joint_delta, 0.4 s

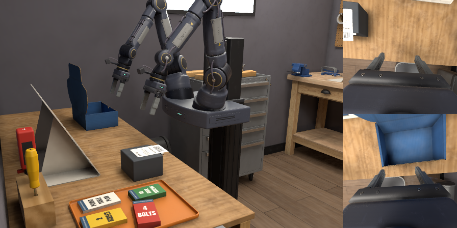R joints -34 18 -32 126 -32 22 30, 419 -197 160, 34 0 -94, 1 -100 0, 85. L joints -49 21 -49 127 -15 20 14, 415 201 162, 35 1 -94, 1 -100 -1, 85. Torso joints 584. Base. Camera 948 1379 494, -46 -85 -26, -88 48 1

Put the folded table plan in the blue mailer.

L499500500500500500500500 B512621499
